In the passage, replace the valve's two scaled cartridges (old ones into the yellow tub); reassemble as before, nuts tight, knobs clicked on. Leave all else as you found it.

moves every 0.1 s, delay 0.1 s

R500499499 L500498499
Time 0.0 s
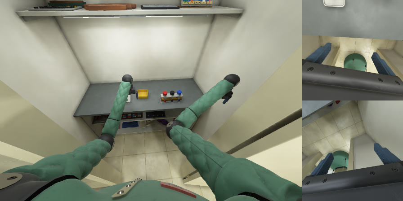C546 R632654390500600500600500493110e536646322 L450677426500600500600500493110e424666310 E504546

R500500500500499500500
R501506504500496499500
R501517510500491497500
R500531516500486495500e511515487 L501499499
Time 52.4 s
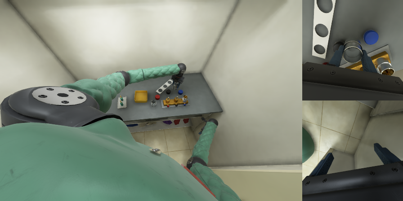C556 R641779337500600500578500562110e564675248 L562698430500600500576500435046e447625379 E534555

L501521519500518500500
L501516511500517500500
L500508504501511500500e513498502
hold
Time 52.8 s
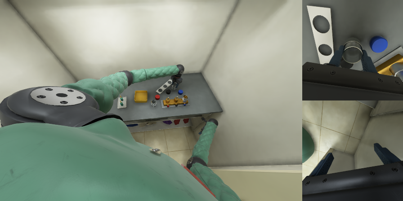C556 R641779337500600500578500562110e564675248 L562706436500600500560500420046e451624380 E534555

hold
hold
L500504499
L501510499
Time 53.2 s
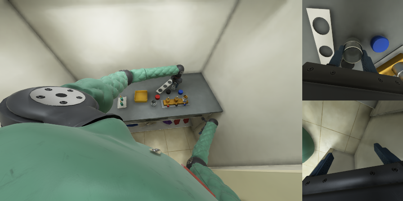C556 R641779337500600500578500562110e564675248 L562707436500600501560500420046e451624380 E534555

L501512498
L501509498
L499505499
L499501499
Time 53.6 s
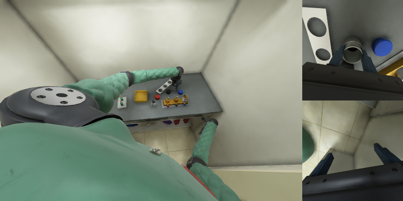C556 R641779337500600500578500562110e564675248 L563711436500600500560500420046e453626379 E534555

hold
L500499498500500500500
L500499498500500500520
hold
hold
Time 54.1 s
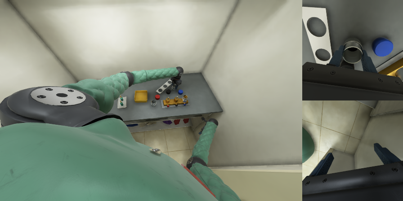C556 R641779338500600500578500562110e564675248 L562711436500600500560500420054e453626379 E534555

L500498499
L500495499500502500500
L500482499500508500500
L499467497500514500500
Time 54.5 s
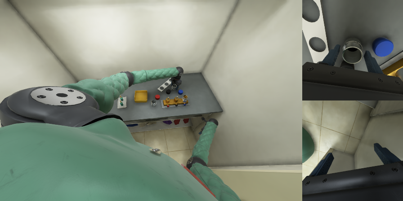C556 R641779337500600500578500562110e564675248 L562711436500600500558500418066e452625379 E534555

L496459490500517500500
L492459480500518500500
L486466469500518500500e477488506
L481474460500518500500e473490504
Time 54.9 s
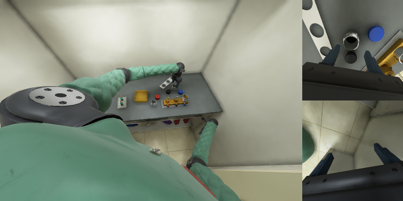C556 R641779337500600500578500562110e564675248 L561697432500600500539500408066e445620382 E534555

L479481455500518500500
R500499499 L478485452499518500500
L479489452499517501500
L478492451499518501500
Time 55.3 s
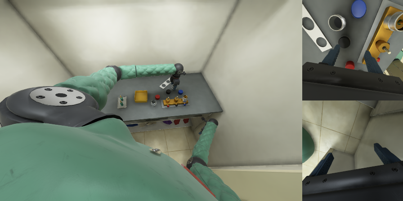C556 R641779337500600500578500562110e564675248 L552688415501600501513501401066e430617383 E534555

L479495452499518500500
L479499454499518500500
L483504462500518500500e486497498
L488507472500517500500
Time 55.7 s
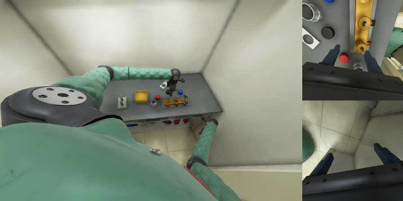C556 R641779338500600500578500562110e565675248 L542686393501600500483500401066e416615381 E534555

L494506485500510500500
hold
hold
L500498499499500501500
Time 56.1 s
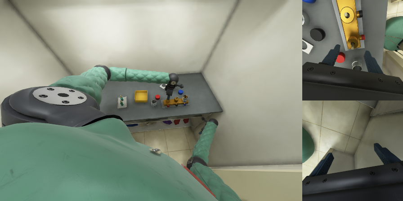C556 R642779338500600500578500562110e565675248 L540689388501600501471501404066e415614380 E534555

hold
L500498498500500500500
L500501498501500500488
L500511499
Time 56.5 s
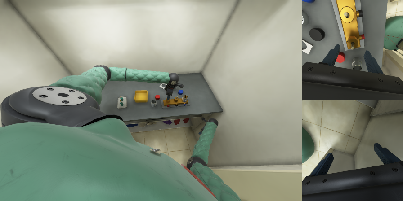C556 R641779338500600500578500562110e565675248 L540688388500600500471500404066e415614380 E534555

L501523499500500500500
L501532498
L500533499
L500527499
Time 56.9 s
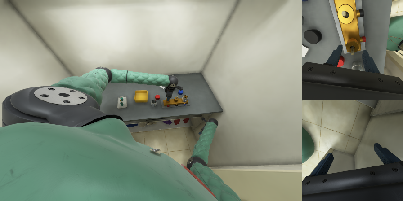C556 R641779338500600500578500562110e565675248 L540699388500600500471500404054e417619378 E534555

L500520498
L500510498
hold
hold
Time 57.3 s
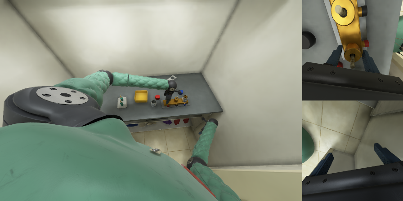C556 R641779338500600500578500562110e565675248 L540707388500600500471500404054e417622377 E534555

L500498499500500500460
L500498499500500500460
L501498499500500500460
L501498499500500500460
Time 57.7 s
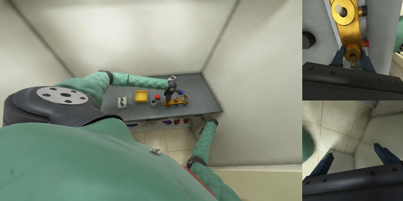C556 R641779338500600500578500562110e565675248 L540707388500600500471500404039e417622377 E534555

L501498499500496500500
L501498499500478500500
L501498499500458500500
L501498499500448500500e503517489
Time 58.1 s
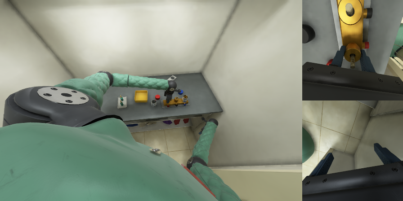C556 R642779338500600500578500562110e565675248 L540707388500600500501500400039e417625375 E534555

L501498499500445500500
L501498499500446500500
L501498499500446500500
L501498498500445500500
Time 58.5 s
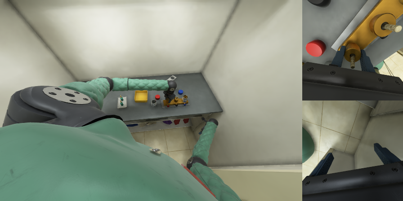C556 R642779338500600500578500562110e565675248 L540707388500600500573500431039e416633368 E534555

L501498498500446500500e506520484
L501498498500445500500
L501498498500444500500
L501498498500446500500
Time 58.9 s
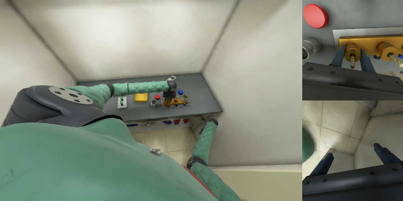C556 R641779338500600500578500562110e565675248 L540707388500600500600500504039e417642361 E534555

L501498498500445500500e510523480
L501498498500445500500
L501498498500444500500
L501498498500446500500e515525475
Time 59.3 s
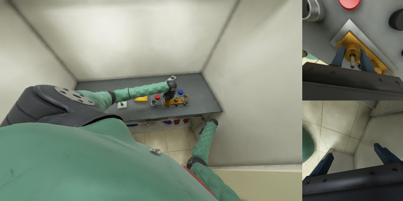C556 R641779338500600500578500562110e565675248 L540707389500600500567500575039e419652351 E534555

L501498498500449500500
L501498498500467500500
L501498498500487500500
hold
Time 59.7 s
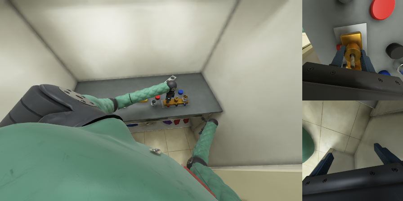C556 R641779338500600500578500562110e565675249 L540707389500600500524500597039e422658343 E534555

hold
L501498498500500500515
hold
hold
hold
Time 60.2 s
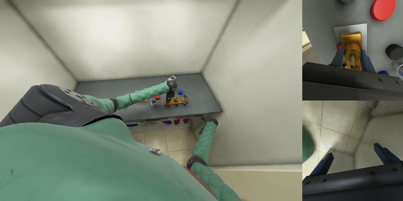C556 R641779338500600500578500562110e565675249 L540707389500600500524500597054e422658343 E534555

L500499499500504500500
L499499499500523500500
L499498499500544500500e495478527
L500498500500554500500
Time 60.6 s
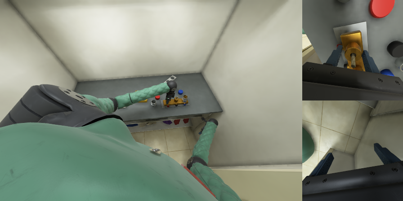C556 R641779338500600500578500562110e565675249 L540707389500600500545500589054e420654349 E534555

L500498500500555500500
L500498499500555500500e498475527
L501497498500555500500
L500497499500557500500
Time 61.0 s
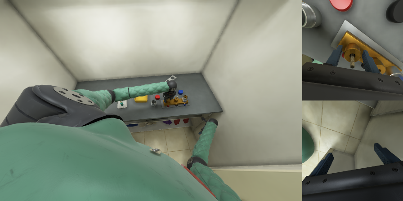C556 R641779338500600500578500562110e565675249 L540707388500600501592500538054e418646357 E534555

L500498498499556500500
L500498499499556500500
L500499499500555500500e504478520
L501498499500555500500
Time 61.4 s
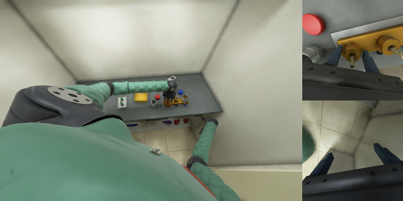C556 R641779338500600500578500562110e565675249 L540707389500600500585500448054e416633368 E534555

L501498499500556500500
L500498498500555500500
L500498498500557500500
L500498499500557500500
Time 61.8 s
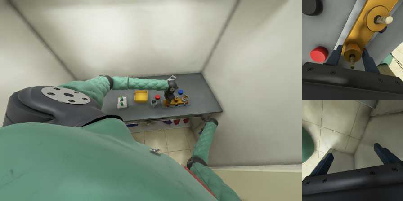C556 R641779338500600500578500562110e565675248 L540707388500600500519500402054e417625374 E534555

L500498499500556500500e508482515
L500498499500557500500
L500498499500555500500
L500498498500556500500
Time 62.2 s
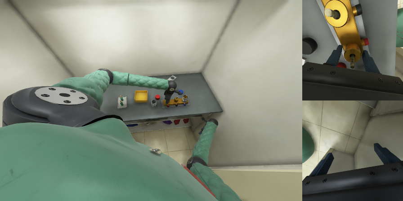C556 R641779338500600500578500562110e565675248 L540707388501600500441500420054e418617380 E534555

L500498498500557500500
L501498499500555500500e511485511
L500498499500556500500
L500498499500557500500
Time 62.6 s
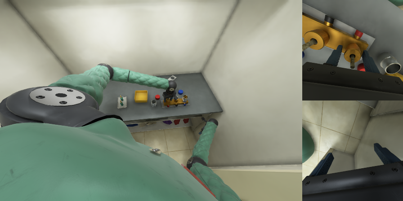C556 R641779338500600500578500562110e565675248 L540707388500600499401500489054e420610384 E534555

L500499498500557500500
L500498499500556500500e511485510
L500498499500552500500
L500498499500534500500
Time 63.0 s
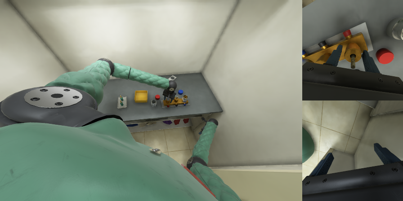C556 R641779338500600500578500562110e565675248 L540707388500600499425500566054e423604388 E534555

hold
hold
hold
L500498499501500500460
L500498499501500500460
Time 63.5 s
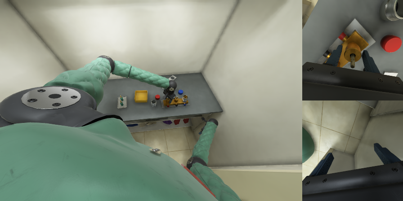C556 R641779338500600500578500562110e565675248 L540707388500600499439501579054e423603388 E534555

L500498498500500500460
hold
L500499498500500500490
L500499498500500500490
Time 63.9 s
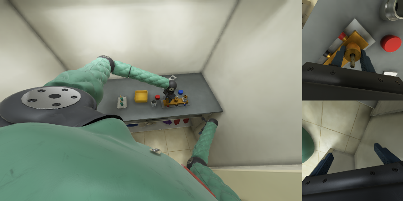C556 R641779338500600500578500562110e565675248 L540707388500600500439500580039e423603388 E534555

L501499498500487500490
L501499498500465500500
L501499498500450500500
L500499498500445500500
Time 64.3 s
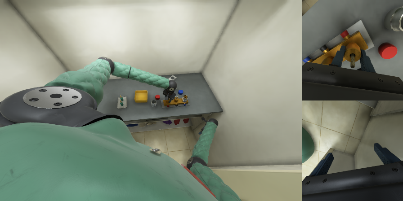C556 R641779338500600500578500562110e565675248 L540707388500600500412500547039e422607386 E534555

L501499498500444500500e500515492
L501499498500442500500
L501499498500443500500
L501499498500443500500
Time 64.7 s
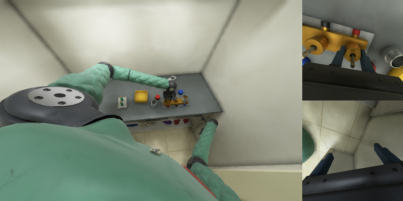C556 R641779338500600500578500562110e565675248 L540707388500600500403500477039e420611384 E534555

L501499498500444500500
L501499498500443500500e501518490
L501499498500443500500
L501499498500444500500
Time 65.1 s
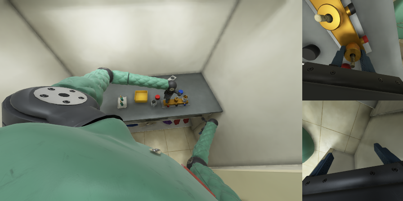C556 R641779338500600500578500562110e565675248 L540707388500600500460500408039e418620378 E534555

L501499498500442500500
L501499498500444500500
L501499499500443500500e503519487
L501499499500444500500
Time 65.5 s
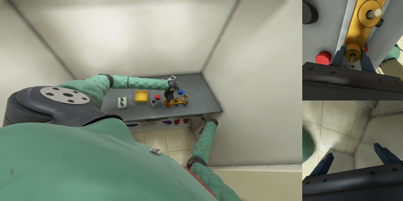C556 R641779338500600500578500562110e565675248 L540707388500600500541500409039e417628372 E534555

L501499499501443500500
L501499499501443500500
L501499499501444500500e506522484
L501499499501443500500
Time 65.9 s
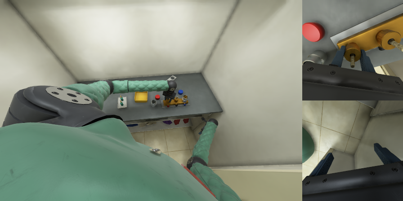C556 R642779338500600500578500562110e565675249 L540707388500600500595500469039e416637365 E534555

L501499499500443500500
L501499499500443500500
L501499499500443500500e510524479
L501499499500442500500
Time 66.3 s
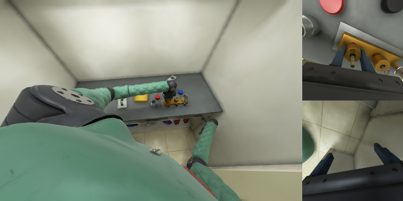C556 R641779338500600500578500562110e565675249 L540706389500600500587500549039e418646356 E534555

L501499499500443500500
L501499498500444500500
L501499498500455500500e514520479
L501499498500478500500
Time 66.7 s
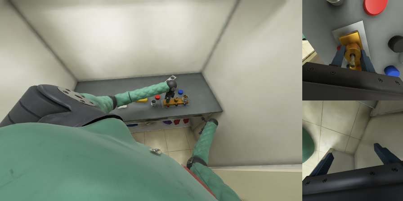C556 R641779338500600500578500562110e565675249 L540706389500600500534500594039e420655347 E534555

hold
hold
L500499498500500500515
hold
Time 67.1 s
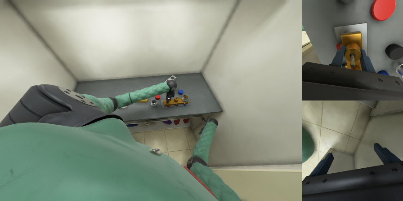C556 R641779338500600500578500562110e565675249 L540706389500600500523500597039e422657345 E534555

hold
hold
L500498499500504500500
L501498499500523500500
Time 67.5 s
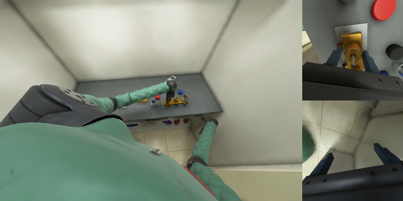C556 R641779338500600500578500562110e565675249 L540707389500600500526500597054e421657345 E534555

L501498499500544500500
L500498500500554500500
L500498500500555500500e497474529
L500498499500556500500
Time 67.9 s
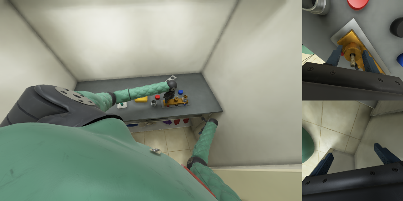C556 R641779338500600500578500562110e565675249 L540707389500600500583500556054e418647355 E534555

L500498498500556500500
L500498498500556500500
L500498499500555500500e502477522
L500498499500556500500
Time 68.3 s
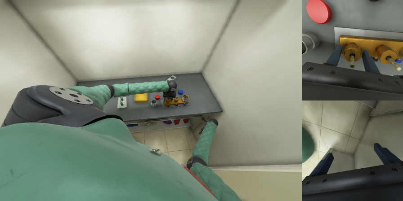C556 R641779338500600500578500562110e565675249 L540707388500600501597500477054e417637365 E534555

L500498499500557500500
L501498498499555500500
L500498499500556500500
L500498499500556500500e506480517
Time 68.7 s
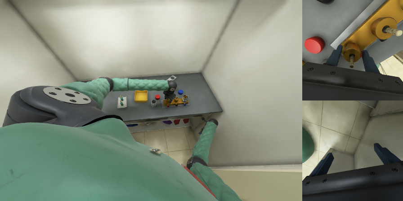C556 R641779338500600500578500562110e565675248 L540707388500600500549500413054e416629372 E534555

L500498499500557500500
L500498499500556500500
L500499498500556500500
L501498498500556500500
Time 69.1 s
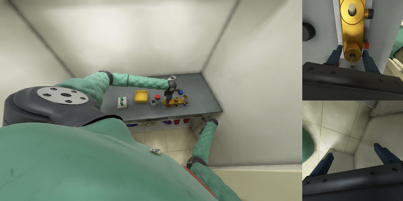C556 R641779338500600500578500562110e565675248 L540707388501600500469500405054e417621377 E534555

L500498499500557500500e510482513
L500498499500557500500
L500498499500555500500
L500498498500556500500
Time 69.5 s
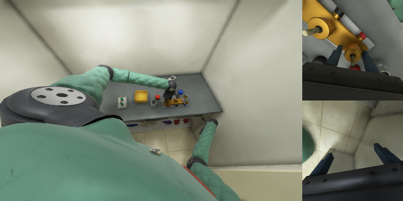C556 R641779338500600500578500562110e565675248 L540707388501600499409500459054e419613382 E534555

L500497499500557500500
L500498499500555500500
L500499498500555500500e511485510
L500498498501556500500
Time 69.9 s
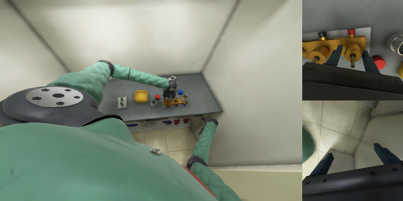C556 R641779338500600500578500562110e565675248 L540707388500600499408500540054e422607386 E534555

L501498499501553500500
L500498499500533500500
L500498499500512500500
hold
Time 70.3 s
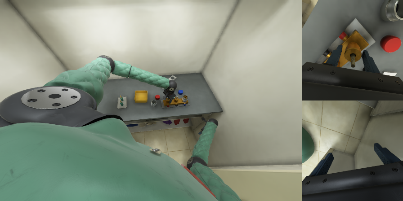C556 R641779338500600500578500562110e565675248 L540707388500600500439500579054e423603388 E534555

hold
L500499498500500500460
L500499498500500500460
L500498499500500500460
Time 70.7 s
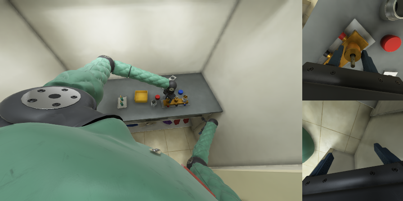C556 R641779338500600500578500562110e565675248 L540707388500600500440500580039e423603388 E534555

L501498498500499500490
L501498498500496500490
L501498498500477500490
L501498498500456500500
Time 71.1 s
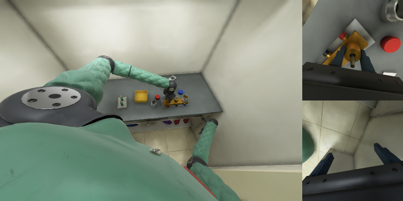C556 R641779337500600500578500562110e565675248 L540707388500600500429500571039e423604388 E534555

L501498498500445500500
L501498498500445500500e500515493
L501498498500444500500
L501498498500443500500
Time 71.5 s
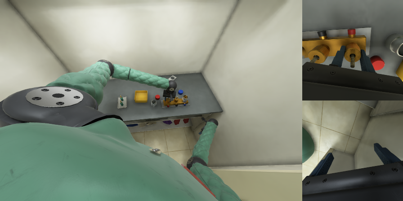C556 R641779337500600500578500562110e565675248 L540707388500600500400500497039e421610384 E534555

L501498498500444500500
L501498498500443500500
L501498498500443500500e501517491
L501498498500443500500
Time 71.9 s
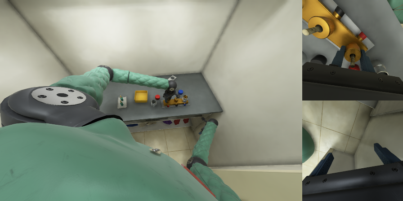C556 R641779337500600500578500562110e565675248 L540706388500600500434500425039e418617380 E534555

L501498498500443500500
L501498498500444500500
L501498498500444500500
L501498498500443500500e503519487
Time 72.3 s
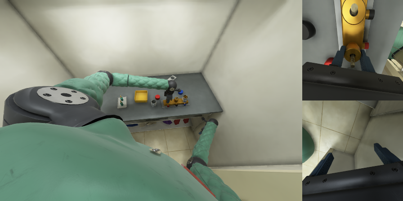C556 R641779337500600500578500562110e565675248 L540706388500600500511500401039e417624375 E534555

L501498499500443500500
L501498499500444500500
L501498499501444500500
L501498498501444500500e505521485
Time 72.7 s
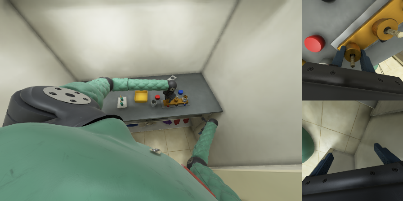C556 R641779338500600500578500562110e565675248 L540707388500600500581500441039e416633368 E534555

L501498498500443500500
L501498498500444500500
L501498498500444500500
L501498498500444500500e509523480
